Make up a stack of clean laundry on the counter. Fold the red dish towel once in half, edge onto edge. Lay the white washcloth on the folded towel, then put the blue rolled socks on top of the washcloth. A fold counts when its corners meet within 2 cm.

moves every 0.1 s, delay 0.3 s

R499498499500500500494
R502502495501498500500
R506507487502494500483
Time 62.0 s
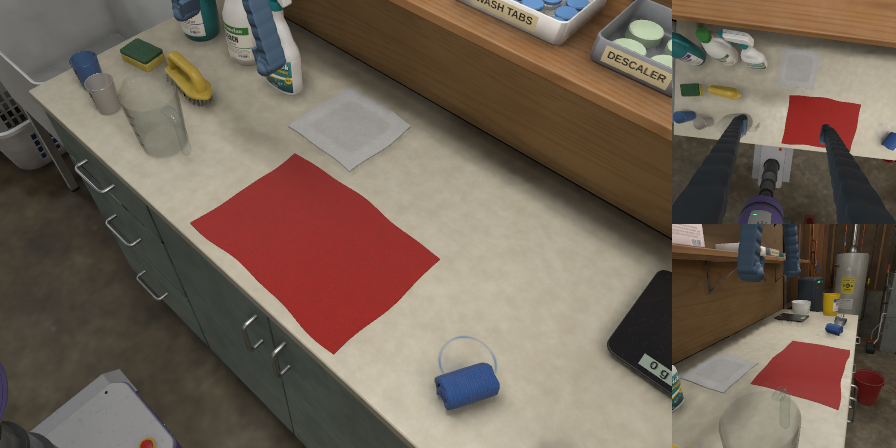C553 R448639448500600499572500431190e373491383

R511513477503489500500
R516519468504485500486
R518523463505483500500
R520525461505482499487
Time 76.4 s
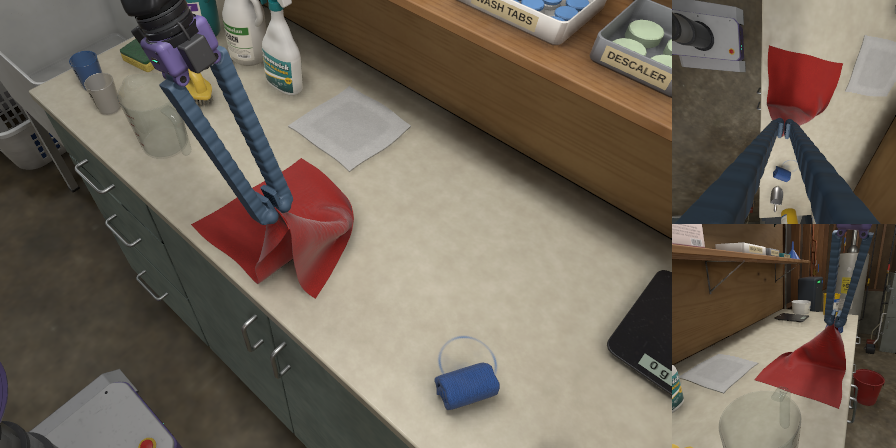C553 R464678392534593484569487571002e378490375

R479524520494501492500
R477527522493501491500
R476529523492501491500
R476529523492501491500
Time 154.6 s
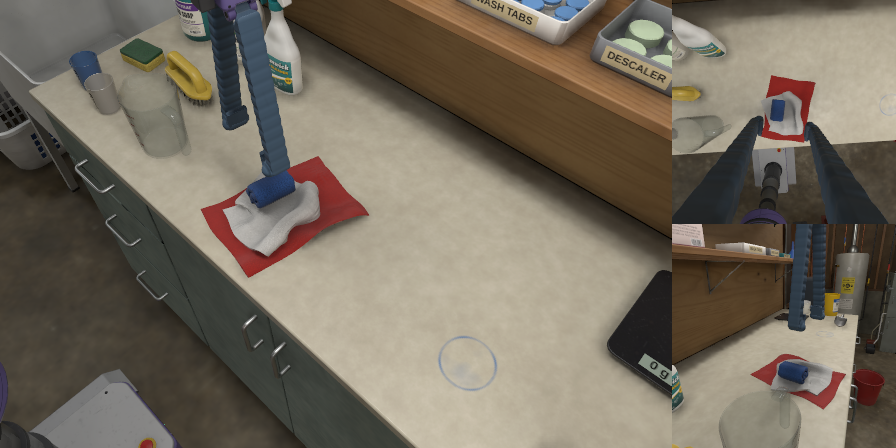C553 R457670421500600500558500418110e386495377

hold
hold
hold
hold
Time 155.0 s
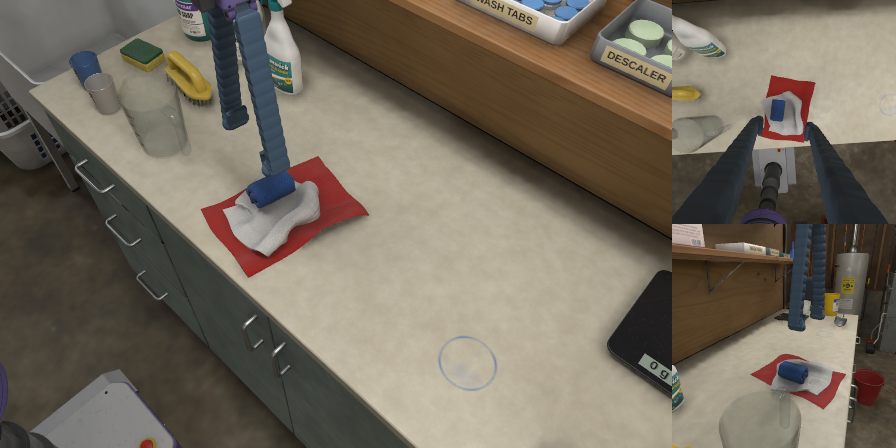C553 R457670421500600500558500418110e386495377

done
